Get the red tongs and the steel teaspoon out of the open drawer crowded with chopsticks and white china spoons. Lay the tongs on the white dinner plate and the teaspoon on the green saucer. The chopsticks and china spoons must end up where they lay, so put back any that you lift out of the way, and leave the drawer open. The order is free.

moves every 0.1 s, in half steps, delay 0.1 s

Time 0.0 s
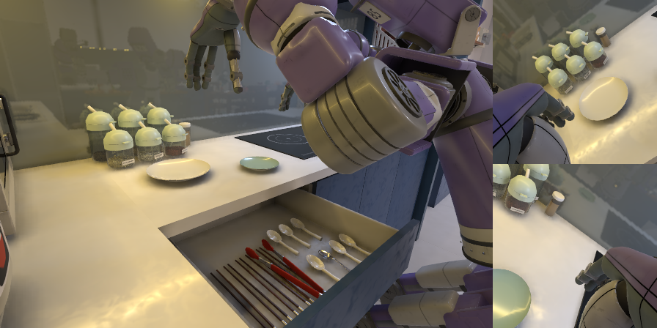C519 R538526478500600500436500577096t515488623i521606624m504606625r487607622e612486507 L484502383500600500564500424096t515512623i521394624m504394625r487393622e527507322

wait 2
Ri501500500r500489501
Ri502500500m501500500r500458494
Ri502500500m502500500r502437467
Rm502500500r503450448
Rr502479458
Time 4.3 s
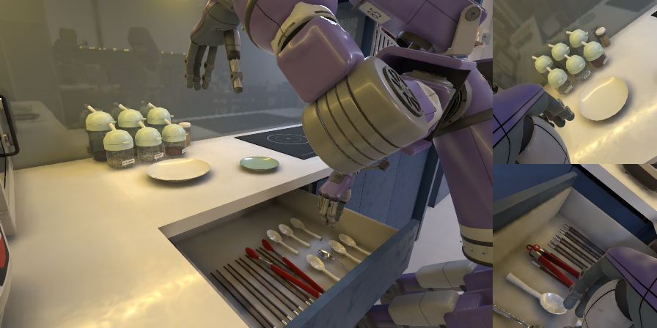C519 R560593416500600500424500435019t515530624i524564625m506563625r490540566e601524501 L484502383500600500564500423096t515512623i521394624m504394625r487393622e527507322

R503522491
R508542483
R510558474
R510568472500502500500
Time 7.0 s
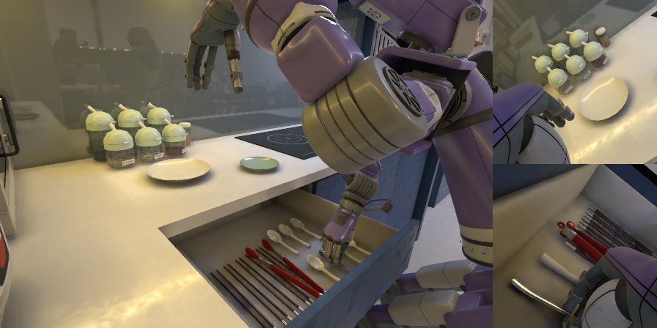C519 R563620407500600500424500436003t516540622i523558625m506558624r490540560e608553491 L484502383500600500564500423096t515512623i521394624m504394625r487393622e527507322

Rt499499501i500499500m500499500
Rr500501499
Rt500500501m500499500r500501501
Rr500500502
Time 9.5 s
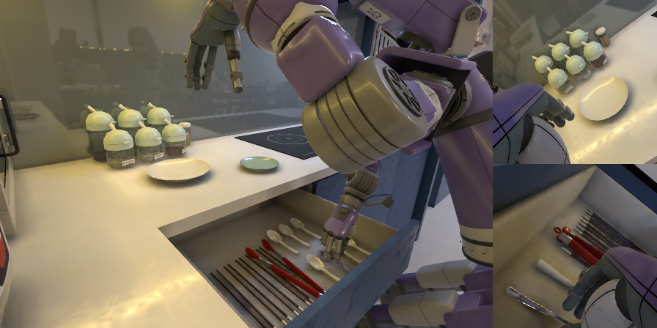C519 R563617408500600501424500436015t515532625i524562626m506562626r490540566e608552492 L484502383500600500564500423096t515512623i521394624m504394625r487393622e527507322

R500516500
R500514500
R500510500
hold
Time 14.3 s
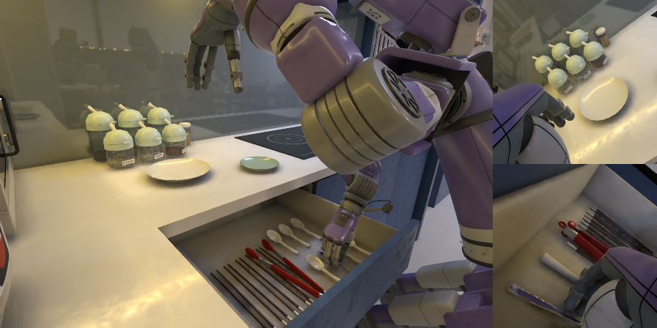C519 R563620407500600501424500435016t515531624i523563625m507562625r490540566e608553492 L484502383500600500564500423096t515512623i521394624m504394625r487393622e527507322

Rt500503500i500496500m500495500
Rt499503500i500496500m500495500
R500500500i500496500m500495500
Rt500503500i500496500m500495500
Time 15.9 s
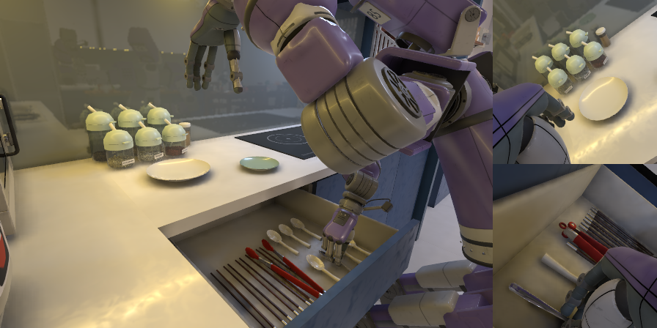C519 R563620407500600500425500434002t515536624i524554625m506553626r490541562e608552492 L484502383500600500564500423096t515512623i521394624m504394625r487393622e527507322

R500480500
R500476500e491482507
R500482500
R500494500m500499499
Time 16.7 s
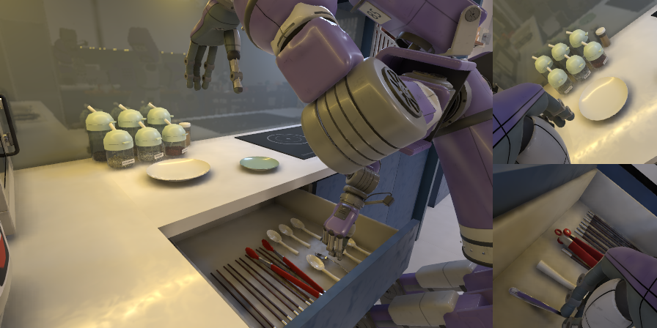C519 R563615408500600500425500434000t515539624i524553625m506550625r490541562e607550493 L484502383500600500564500423096t515512623i521394624m504394625r487393622e527507322

R482502513500496500500t500491501i500510501m501512501r500499502
R480502515t500485501i500515501m500518501r500499503
R480502515500498500500t500487500i500514500m500516500r500500503
R480502515500496500500t500492500m500509500r500500502
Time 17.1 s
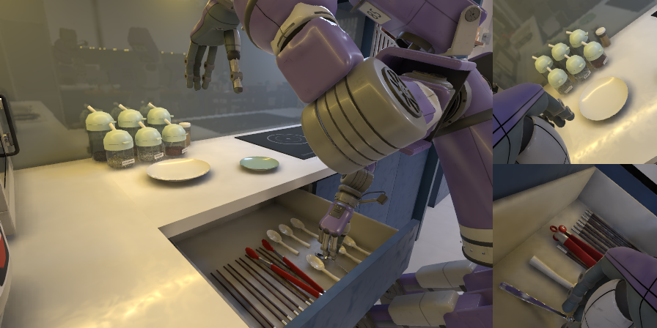C519 R560616410500600500426500433021t515529624i524565626m506564625r490540565e605547494 L484502383500600500564500424096t515512623i521394624m504394625r487393622e527507322

R482500513
R485500510
R491500505
hold
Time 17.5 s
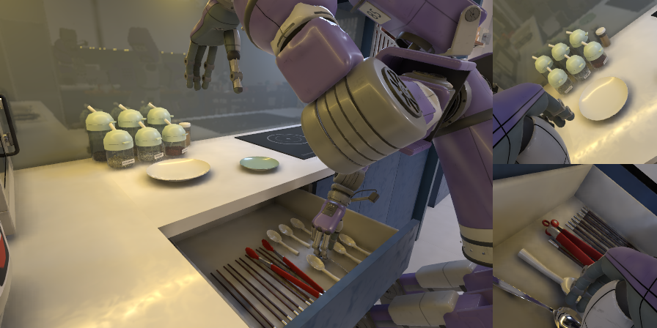C519 R556616413500600500427500431032t515523624i524570625m506570625r490540566e604544494 L484502383500600500564500424096t515512623i521394624m504394625r487393622e527507322

hold
hold
R507500491500498500500t500506500i500496500m500495500
R513500482500496500500
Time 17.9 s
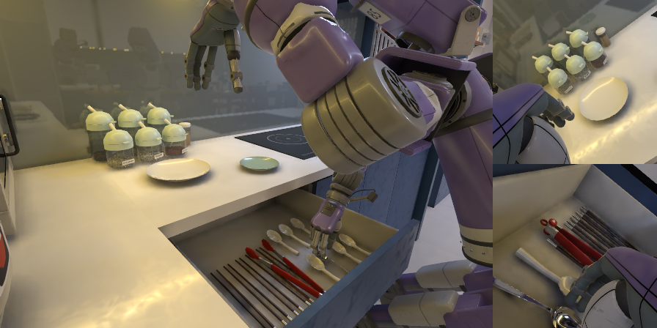C519 R556616412500600500428500431030t515524624i524570625m506569625r490540566e604545494 L484502383500600500564500424096t515512623i521394624m504394625r487393622e527507322

R517500477500494500500t500506500i500496500m500495500
R517500475500494500500t500504500i500496500m500496500
R515500476500494500500t500500499i500501500m500499500
R511502482t500502499i500499500m500498499r500500499
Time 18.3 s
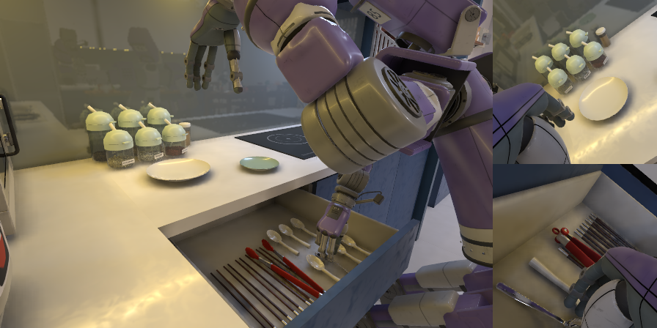C519 R560616407500600500431500428019t515530624i524565625m506563625r490540566e603547492 L484502383500600500564500423096t515512623i521394624m504394625r487393622e527507322

R508508489500498500500t500501500i500498500m500499500r500501500
R505514493t500501500i500499500m500499500r500500499
R502518498m500499500r500500499e511520494
R500516500t500501500i500499500m500498500r500500498e516522496
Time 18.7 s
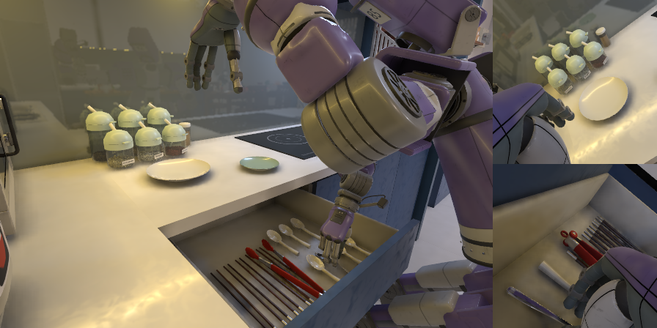C519 R561619406500600501431500427017t515531624i524564625m506562625r490540565e604549491 L484502383500600500564500423096t515512623i521394624m504394625r487393622e527507322

Ri500499500m500499500r500500498e512514498
Rr500500498
Rt500499500i500499500m500501500r500500502
hold
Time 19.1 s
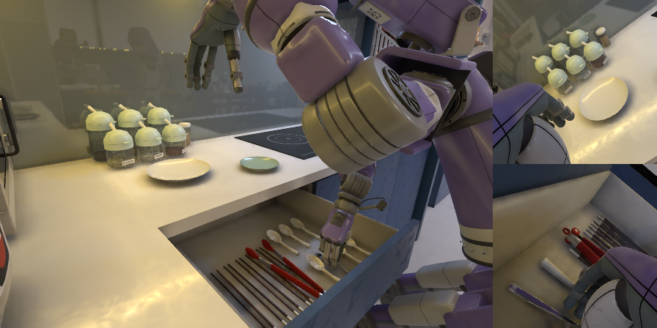C519 R561620406500600500431500427015t515532624i524563625m506561625r490540564e605551490 L484502383500600500564500423096t515512623i521394624m504394625r487393622e527507322

Rt500501500i500498500m500497500
R498502498t500503500i500495500
hold
R497502496t500501500i500499500
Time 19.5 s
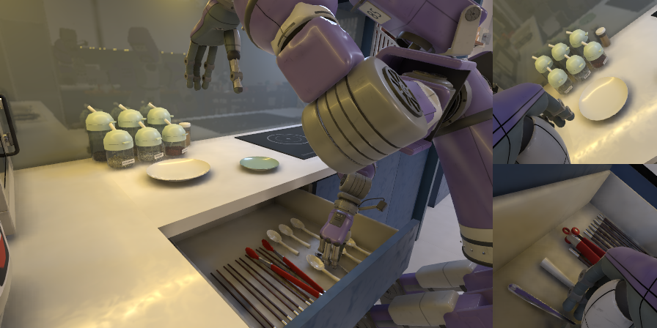C519 R560620405500600501431500428010t516534624i524559625m506559625r490540566e605551490 L484502383500600500564500424096t515512623i521394624m504394625r487393622e527507322

Rt500502500i499500500m500498500r500500499
Rt500499500m499500500r500500501
Rt500501500i500498500m500499500r500500499
Ri501499500m500501500r500500501
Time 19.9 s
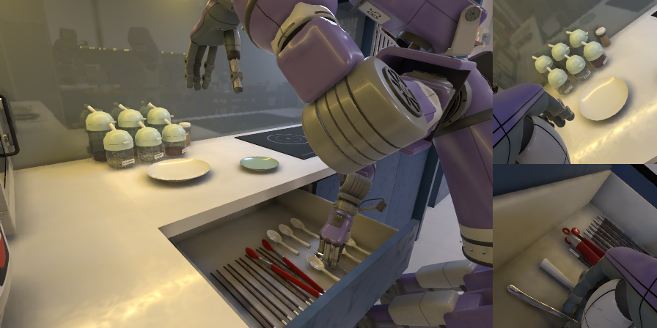C519 R560620405500600500431500427009t516534624i523559625m506558625r490540566e605552490 L484502383500600500564500424096t515512623i521394624m504394625r487393622e527507322

Rt500502500i500499500m500499500r500500499
Rr500500499
Rt499500500m500501500r500500501
Rm500501500r500500501
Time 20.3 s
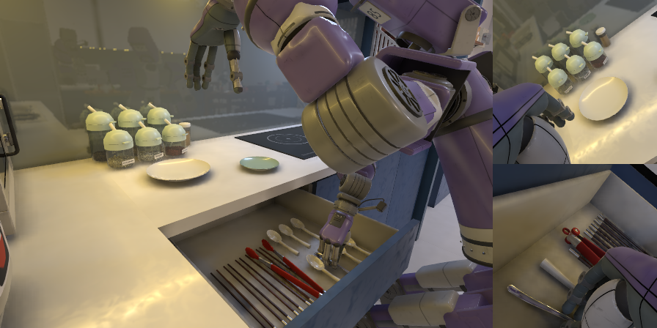C519 R560620405500600500431500427007t515536624i523558625m506557625r490540565e605552490 L484502383500600500564500423096t515512623i521394624m504394625r487393622e527507322

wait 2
Rt500504500i500495500m500495500
hold
Ri500495500m500495500
Rt500501500i500499500m500499500
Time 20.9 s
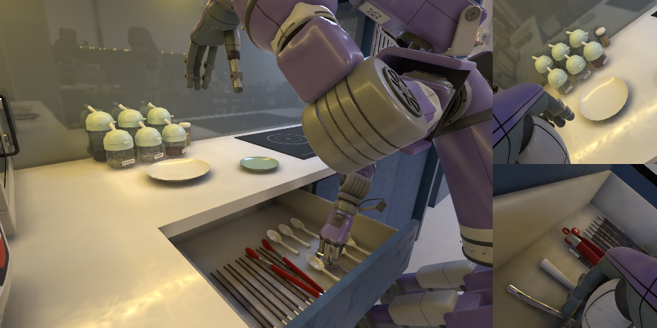C519 R560620405500600500431500427003t515537624i524555626m506555626r490540566e605552490 L484502383500600500564500423096t515512623i521394624m504394625r487393622e527507322

Rt501504499i500498499m500499499r500500498
Rr500500497
Rt501506499i500497499m500498499r500500497
Rr500500498
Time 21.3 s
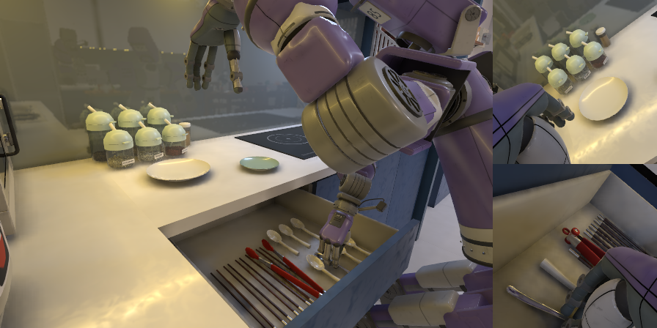C519 R560620405500600500431500427003t515537624i524554626m506555625r490541564e605552490 L484502383500600500564500423096t515512623i521394624m504394625r487393622e527507322

hold
hold
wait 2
R500498500
R500494500
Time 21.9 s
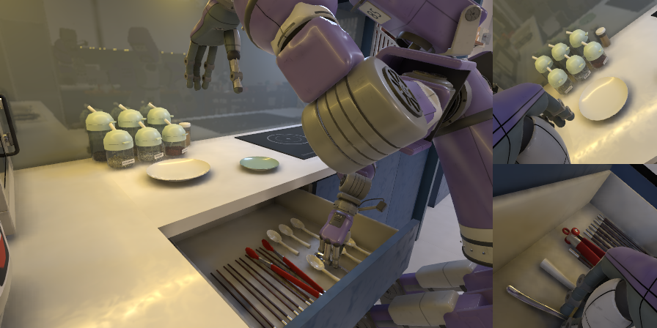C519 R560620405500600500431500427002t515537625i524554626m506555626r490541562e605551490 L484502383500600500564500423096t515512623i521394624m504394625r487393622e527507322

R498490500
R498484500
R500480500
R500480500
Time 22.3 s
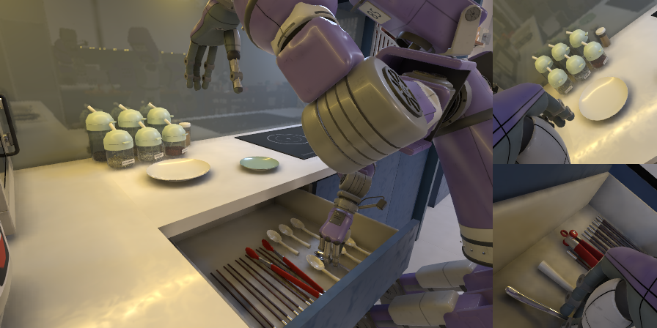C519 R560617405500600500431500427002t515537625i524554626m506555626r490541562e605550490 L484502383500600500564500423096t515512623i521394624m504394625r487393622e527507322

R500486500
hold
hold
hold
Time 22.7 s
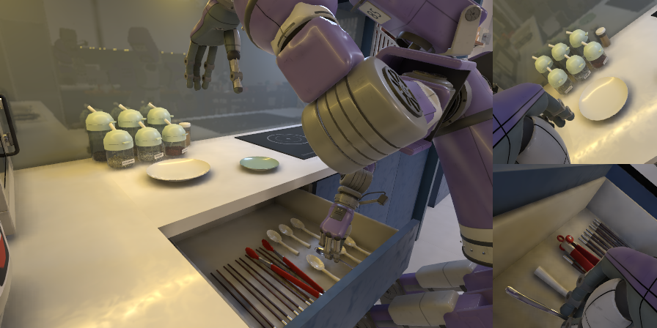C519 R560615405500600500431500427002t515537625i524554626m506555626r490541562e604549491 L484502383500600500564500423096t515512623i521394624m504394625r487393622e527507322

R500494500
R500484500
R498468502
R497452505
R493436509e485456518
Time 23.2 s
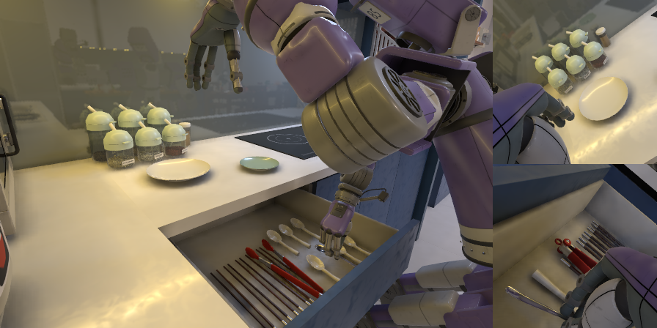C519 R560610405500600500431500427002t515537625i524554626m506555626r490541562e603546492 L484502383500600500564500423096t515512623i521394624m504394625r487393622e527507322

R490422514498502498500e483444523
R483414521497504496500
R480412527498504498500
R478410528498504498500
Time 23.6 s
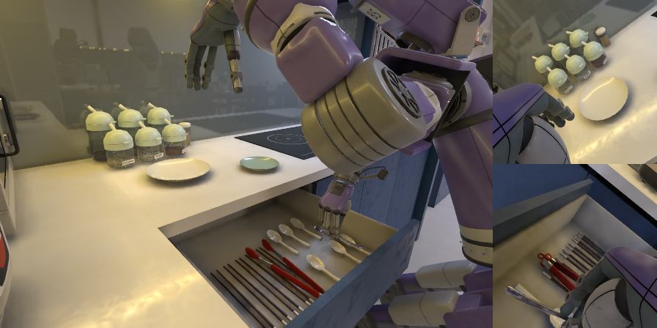C519 R557593409501600499430500429002t515537625i524554626m506555626r490541562e601533498 L484502383500600500564500424096t515512623i521394624m504394625r487393622e527507322

R478408530498504498500
R474406532500504498500
R474410532500504498500e503428518
R471420537497504496500e509436519
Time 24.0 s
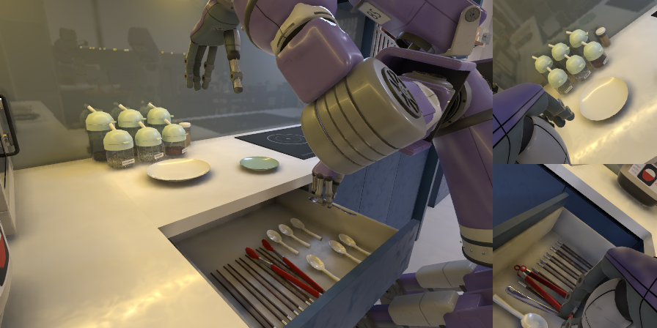C519 R552573416502600498428500431002t515537625i524554626m506555626r490541562e601519502 L484502383500600500564500423096t515512623i521394624m504394625r487393622e527507322

R464430546498506498500
R456442557498506498500
R451458566498504498500
R444472573498504498500
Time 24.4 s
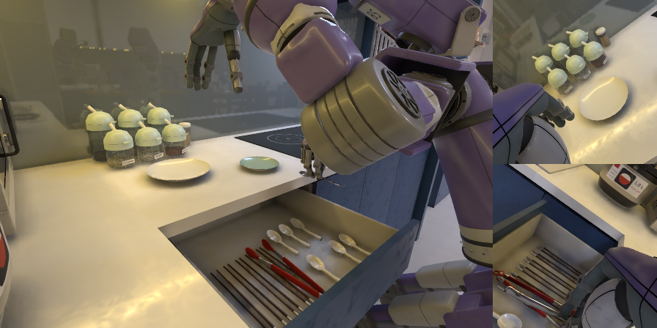C519 R544559426503600496425500434002t515537625i524554626m506555626r490541562e604511506 L484502383500600500564500424096t515512623i521394624m504394625r487393622e527508322

R441482578498504498500
R439490580498504498500e507500505
R441496582498504498500
R441502582500506498500
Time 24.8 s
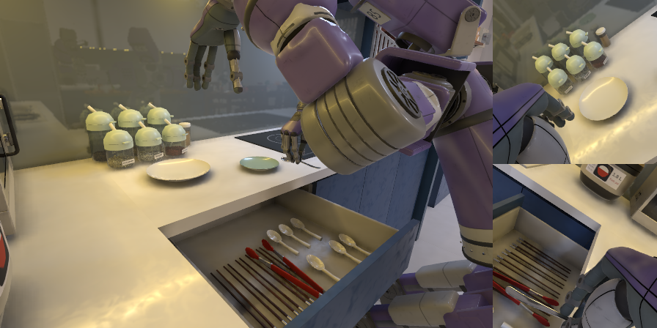C519 R532555443505600494423500436002t515537625i524554626m506555626r490541562e606511507 L484502383500600500564500423096t515512623i521394624m504394625r487393622e527508322

R439504582500506498500
R439504578500504500500
R441504576500504500500e477504481
R446504573500504500500e472502478
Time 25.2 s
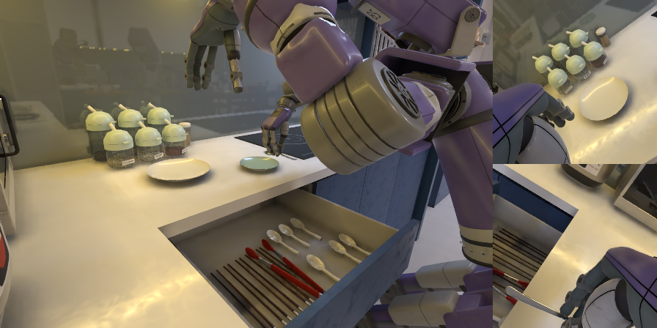C519 R519556460506600493421500438002t515537625i524554626m506555626r490541562e602514504 L484502383500600500564500424096t515512623i521394624m504394625r487393622e527508322

R455502561500504500500e474500478
R468502543e479500481
R480500527500502500500e484500486
R490500514e493498493
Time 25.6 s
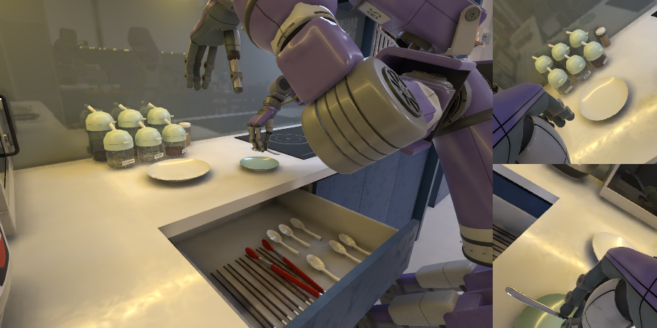C519 R511557472506599492420500440002t515537625i524554626m506555626r490541562e598514500 L484502383500600500564500423096t515512623i521394624m504394625r487393622e527507322

hold
hold
hold
R502508500
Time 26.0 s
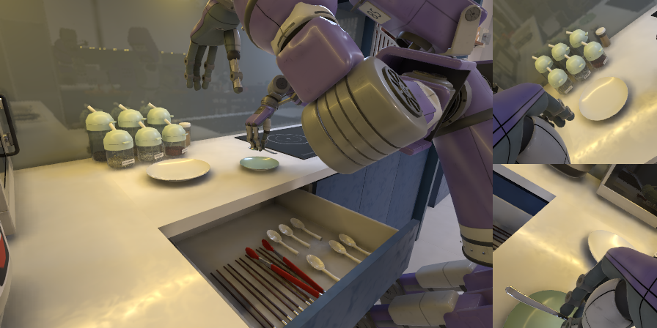C519 R510557473506599492420500440002t515537625i524554626m506555626r490541562e597514500 L484502383500600500564500423096t515512623i521394624m504394625r487393622e527507322

R502518502
R505532503
R505540503
R505538503
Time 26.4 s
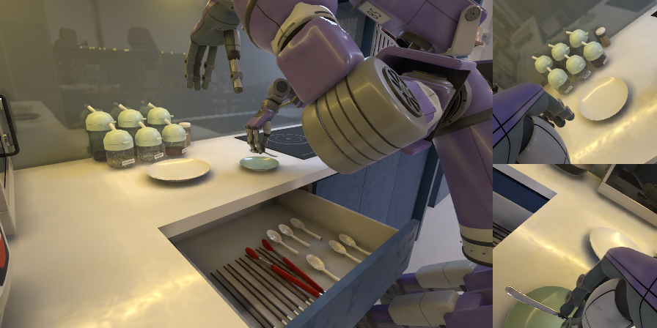C519 R510562473507599492420500440002t515537625i524554626m506555626r490541562e598517500 L484502383500600500564500423096t515512623i521394624m504394625r487393622e527507322

R502530502
R500522502
R500512500
R500506500
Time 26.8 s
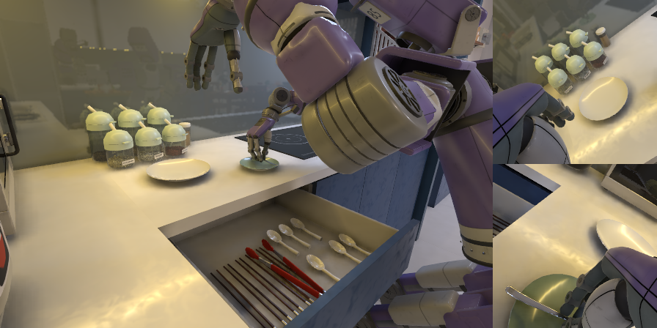C519 R511567474506599492420500440002t515537625i524554626m506555626r490541562e599520500 L484502383500600500564500424096t515512623i521394624m504394625r487393622e527507322

hold
hold
hold
R500502500
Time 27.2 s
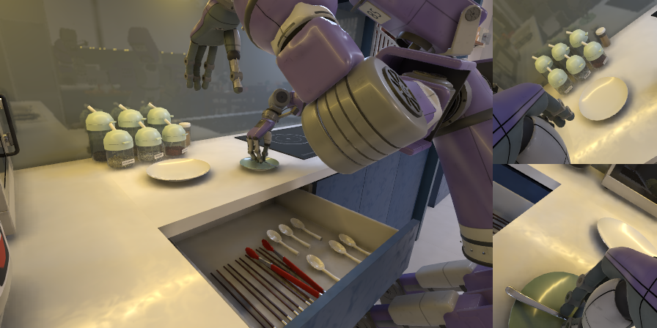C519 R511568474506599492420500440002t515537625i524554626m506555626r490541562e599520500 L484502383500600500564500423096t515512623i521394624m504394625r487393622e527507322

R500504500
hold
hold
Rt500504498r500500499
Rt500501500i500499500m500499500
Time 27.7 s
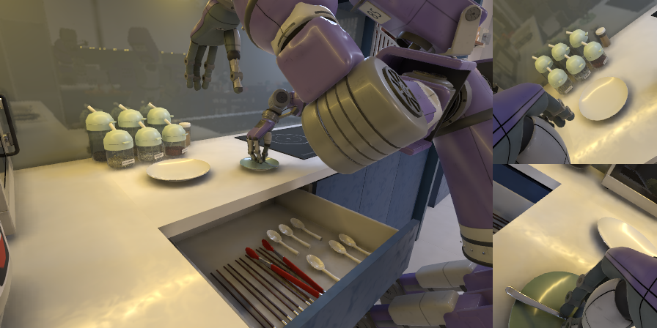C519 R511568474506599492420500440002t515537625i524554626m506555626r490541562e599521500 L484502383500600500564500423096t515512623i521394624m504394625r487393622e527507322

Rt500499500i500501500m500501500r500500501
Rt500499500i500502500m500502500r500500501
Rt500498500i500502500m500503500
Rt500498500i500503500m500503500
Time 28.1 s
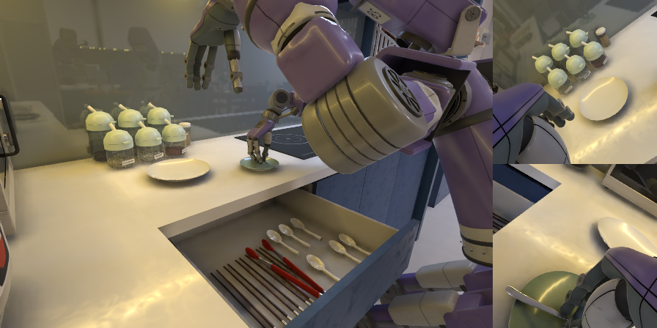C519 R511568474506599492420500440006t515536625i524556626m506557626r490541563e599521500 L484502383500600500564500424096t515512623i521394624m504394625r487393622e527507322

Rt500495500i500506500m500505500
Rt500491500i500511500m500510500r500500502
Ri499509500m500508500
Rt500496500r500500503
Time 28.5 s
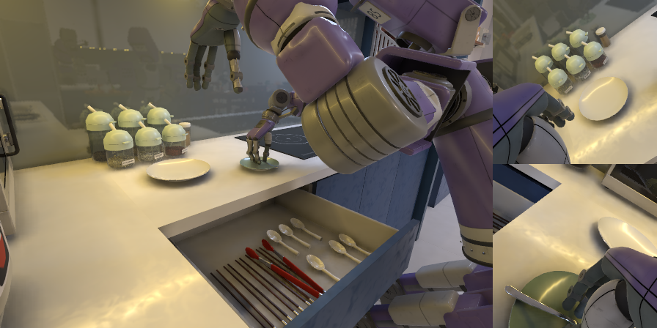C519 R511568474506599492420500440023t515528625i524566626m506566626r490540564e599521500 L484502383500600500564500423096t515512623i521394624m504394625r487393622e527507322

hold
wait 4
R502494500
R502484500
R506472499
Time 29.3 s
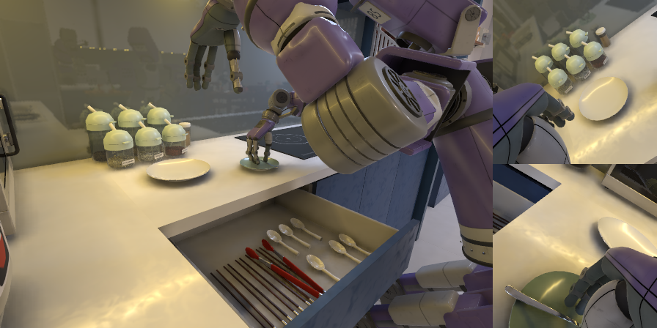C519 R511568473506599492420500440025t515527625i523567626m506567626r490540566e599520500 L484502383500600500564500423096t515512623i521394624m504394625r487393622e527507322

R510460499
R521448495e515468520
R533438493e528462528
R549438491e537468533
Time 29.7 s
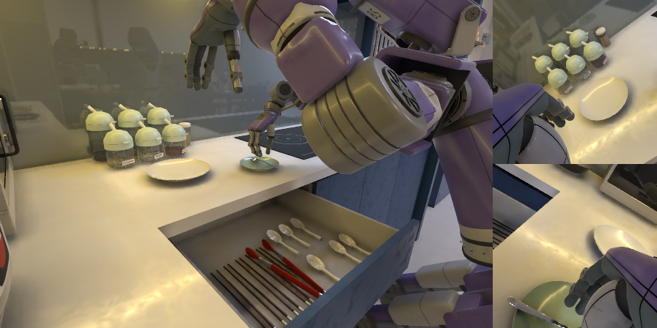C519 R514558473506600492420500440025t515527625i523567626m506567626r490540566e603514504 L484502383500600500564500423096t515512623i521394624m504394625r487393622e527507322

R559436487e548470535
R567440486e552468535
R569442486
R563450487
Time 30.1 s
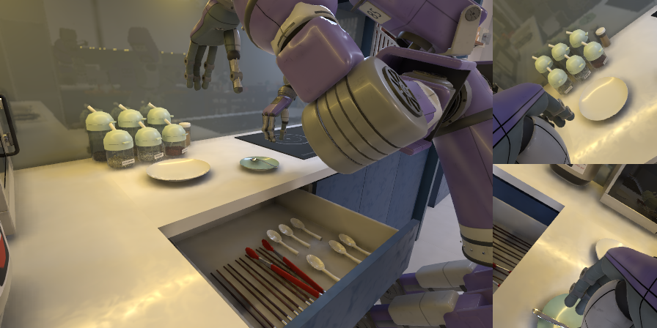C519 R527545470506600492420500440025t515527625i523567626m506567626r490540566e614507512 L484502383500600500564500423096t515512623i521394624m504394625r487393622e527507322

R549460489
R533472493
R521482495
R510492497
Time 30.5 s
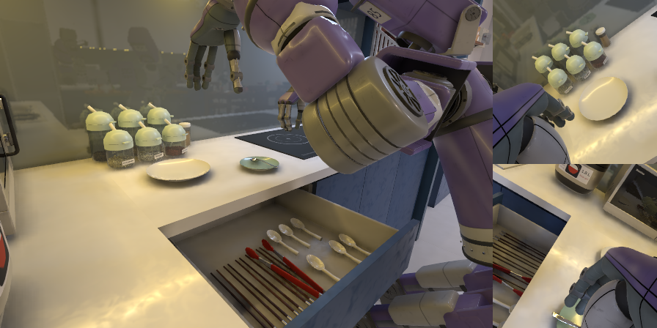C519 R537537468506600492420500440025t515527625i523567626m506567626r490540566e619504515 L484502383500600500564500423096t515512623i521394624m504394625r487393622e527507322

R502498500
R500500500
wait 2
Lr500502500
Li501500500m501500500r500520501
Li502500500m502500500r501551487
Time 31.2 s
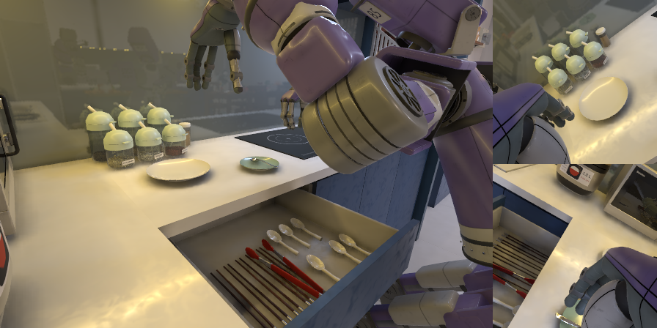C519 R538536468506599492420500440025t515527625i523567626m506567626r490540566e619504515 L484502383500600500564500423096t515512623i521394624m504394625r487395622e527507322

Li502500500r502562457
Lr502541448
Lr502514463
Lr501501484
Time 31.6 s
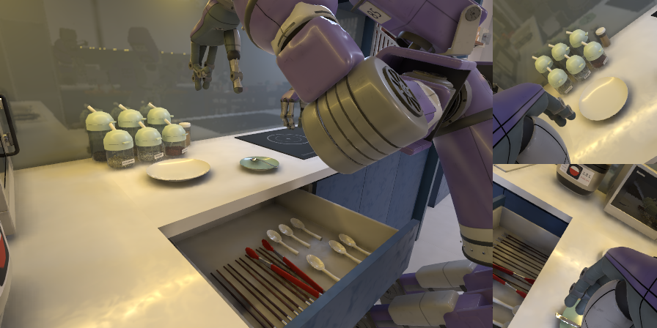C519 R538536468506599492420500440025t515527625i523567626m506567626r490540566e619504515 L484502383500600500564500423096t515512623i523394624m506394625r489460576e527507322

Lr500500494
L500502500t500497501i500506501m500503500
L504508501500504500500t500492501i500511501m500508500
L509518503500510500500t500488501i501514501m500512500
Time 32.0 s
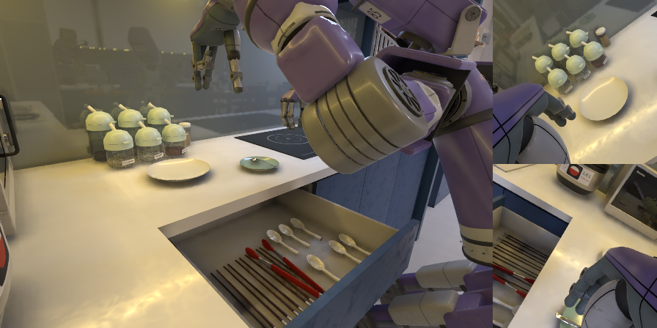C519 R538536468506599492420500440025t515527625i523567626m506567626r490540566e619504515 L484503383500600500564500423096t515511623i523399625m506396625r490460566e528507321

L513532504500518500500t500488500i501512500m500512500
L519548505500524500500t500489500i500511500m500512500
L526562508500530500500t500494500i500504500m500511500
L530570510500536500500t500493500i500504500m500505500
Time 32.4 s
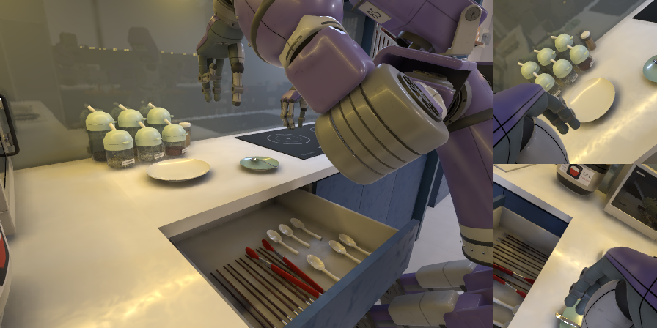C519 R538536468506599492420500440025t515527625i523567626m506567626r490540566e619504515 L487511384500600500552500415068t515496624i524415626m506411625r490460566e533511317

L532572509502538500500t500498500i500501500m501500500
L532574509502538500500t500488500i500506500m500503500r500500499
L530572510500538500500t500498500i500501500m500502500r501500500e526510486
L530572510500538498500t500491500i500504500m500506500r500500499
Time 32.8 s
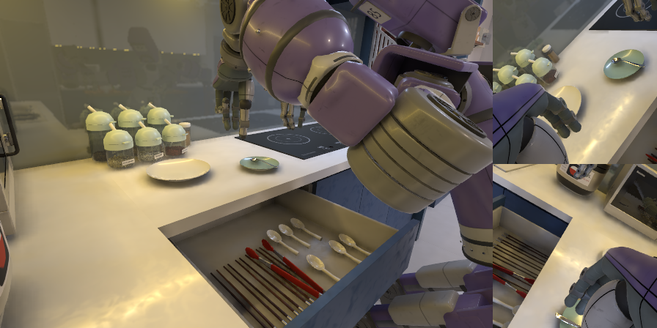C519 R538536468506599492420500440025t515527625i523567626m506567626r490540566e619504515 L494527386499600500526500403055t515487624i524418626m506416625r490460566e540514313

L532572509500538498500t500503500i500498500m501500500r500500501
L532572509500538500500m500499500
L532574509500538500500
L530572510500536500500
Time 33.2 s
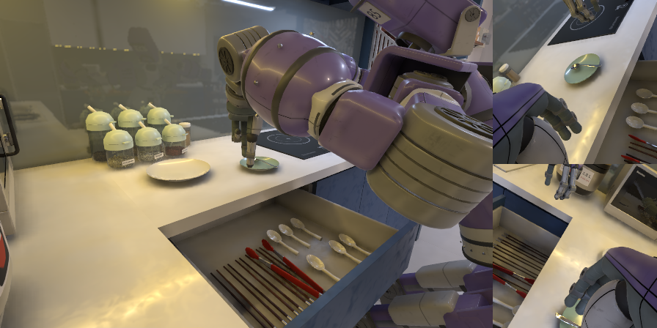C519 R538536468506599492420500440025t515527625i523567626m506567626r490540566e619504515 L501543388500600500498500400056t515488624i524417626m506417625r490460566e543517312

L532572511500538500500e504502497
L530572510500538500500e498500500
L530574510500538500500e492502503
L530574510500538500500e487502506
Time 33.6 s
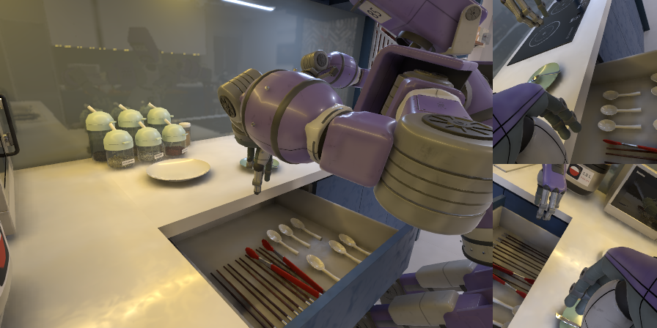C519 R538536468506599492420500440025t515527625i523567626m506567626r490540566e619504515 L508558390500600500470500405058t515489624i524417626m506417625r490460567e542518312

L532574511500538500500e481496509
L532570509500536500500
L530570510500538500500
L530572510500538500500
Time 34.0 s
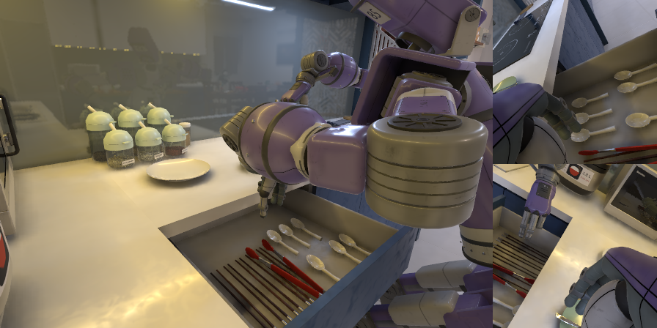C519 R538536468506599492420500440025t515527625i523567626m506567626r490540566e619504515 L515574393500600500444500417058t515489624i524417626m506417625r490460567e537517315

L527564508500532500500
L523554507500528500500
L517538506500520500500
L511526504500514500500
